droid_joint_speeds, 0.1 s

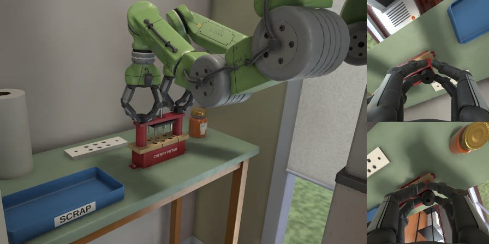R joints -24 -11 74 46 126 140 -90, 477 -19 964, 0 0 -100, -50 -87 0, 1, tips 18 -11 142, 18 6 140, -18 20 146, -18 -20 146. L joints -9 -27 76 64 119 149 7, 447 143 964, 0 0 -100, 51 86 0, 5, tips 18 13 143, 18 -8 142, -18 -21 146, -18 20 146. Torso joints 774. Base. Camera -201 660 1246, 65 -68 -33, -71 -70 6

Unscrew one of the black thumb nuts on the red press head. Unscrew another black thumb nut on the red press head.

[0.00, 0.00, 0.01, 0.00, 0.00, 0.00, 0.00, 0.70, 0.000, 0.000, 0.000, 0.000, 0.000, 0.000, 0.000, 0.016, 0.002, 0.000, -0.017, 0.002, 0.00, -0.01, 0.00, 0.00, 0.00, 0.00, 0.00, 0.71, 0.000, 0.000, 0.000, 0.000, 0.000, 0.000, 0.000, -0.015, -0.003, 0.000, 0.013, 0.002, 0.000, 0.000, 0.000, 0.00]
